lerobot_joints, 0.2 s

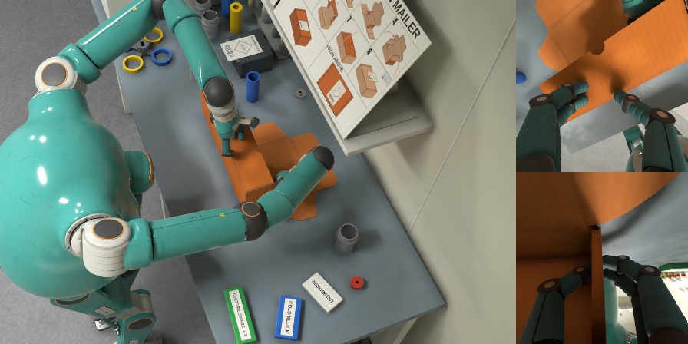R joints 90 24 -81 41 117 -116 127, 442 -111 33, -73 -2 -68, 2 -100 1, 4, tips 0 -14 142, 12 7 142, -12 6 144. L joints 114 47 -83 111 -84 79 -37, 425 31 163, 17 -2 -99, -56 -83 -8, 36, tips 0 26 144, 12 -27 146, -12 -27 146. Torso joints 467. Base. Camera 71 -927 1662, 22 48 -85, 94 -35 4
{"right_j1.pos": 89.6, "right_j2.pos": 24.3, "right_j3.pos": -80.8, "right_j4.pos": 41.1, "right_j5.pos": 116.6, "right_j6.pos": -115.5, "right_j7.pos": 126.6, "right_grip.pos": 3, "right_thumb_x.pos": 0.0, "right_thumb_y.pos": -14.5, "right_thumb_z.pos": 142.4, "right_index_x.pos": 11.5, "right_index_y.pos": 7.0, "right_index_z.pos": 141.5, "right_middle_x.pos": -11.5, "right_middle_y.pos": 5.8, "right_middle_z.pos": 144.5, "left_j1.pos": 113.9, "left_j2.pos": 47.3, "left_j3.pos": -83.3, "left_j4.pos": 111.0, "left_j5.pos": -84.2, "left_j6.pos": 79.5, "left_j7.pos": -36.6, "left_grip.pos": 28, "left_thumb_x.pos": 0.0, "left_thumb_y.pos": 25.7, "left_thumb_z.pos": 143.8, "left_index_x.pos": 11.5, "left_index_y.pos": -26.9, "left_index_z.pos": 146.1, "left_middle_x.pos": -11.5, "left_middle_y.pos": -27.5, "left_middle_z.pos": 146.1, "t1.pos": 466.7, "forward.pos": 0.0, "left.pos": 0.0, "turn_left.pos": 0.0}

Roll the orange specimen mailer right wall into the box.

{"right_j1.pos": 90.2, "right_j2.pos": 25.0, "right_j3.pos": -81.9, "right_j4.pos": 41.5, "right_j5.pos": 117.5, "right_j6.pos": -115.2, "right_j7.pos": 126.5, "right_grip.pos": 0, "right_thumb_x.pos": 0.0, "right_thumb_y.pos": 3.2, "right_thumb_z.pos": 134.9, "right_index_x.pos": 11.5, "right_index_y.pos": -1.2, "right_index_z.pos": 138.4, "right_middle_x.pos": -11.5, "right_middle_y.pos": -14.8, "right_middle_z.pos": 134.3, "left_j1.pos": 113.5, "left_j2.pos": 46.7, "left_j3.pos": -84.1, "left_j4.pos": 110.9, "left_j5.pos": -85.0, "left_j6.pos": 79.6, "left_j7.pos": -36.3, "left_grip.pos": 28, "left_thumb_x.pos": 0.0, "left_thumb_y.pos": 26.5, "left_thumb_z.pos": 144.8, "left_index_x.pos": 11.5, "left_index_y.pos": -26.3, "left_index_z.pos": 146.1, "left_middle_x.pos": -11.5, "left_middle_y.pos": -26.6, "left_middle_z.pos": 146.1, "t1.pos": 466.1, "forward.pos": 0.1, "left.pos": 0.0, "turn_left.pos": 0.0}
